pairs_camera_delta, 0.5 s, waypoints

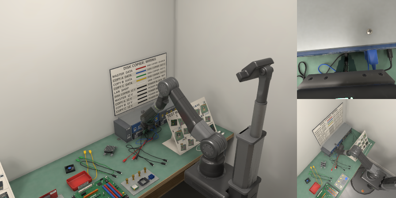R -28 255 2068, -22 69 69, 77 -31 56, 10. Base. Camera 1189, -4 -90 -44

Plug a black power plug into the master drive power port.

position x=+2 y=+3 z=-1 rotation rx=+1.0 ry=-0.5 rz=+0.8 grip=-10 | base forward=+1 left=+0 turn_left=+0.0
